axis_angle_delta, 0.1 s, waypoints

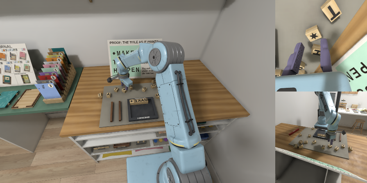R 618 208 68, 9 9 -99, 81 58 12, 37. Camera 20 175 620, 68 -8 -72, -12 -99 0

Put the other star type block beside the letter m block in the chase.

position: 0.1 0.4 -0.4; rotation: -0.51 0.35 0.79 7.3
